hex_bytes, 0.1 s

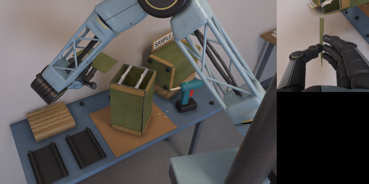R -193 591 846, 25 33 91, -41 89 -21, 0, tips 0 -12 175, 30 7 178, 0 8 178, -30 9 177. Base. Camera 986, 2 65 76, 100 -3 0

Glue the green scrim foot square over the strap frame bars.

8968458607CE84A6A1FFF800800800800800800800800800800800800800800800
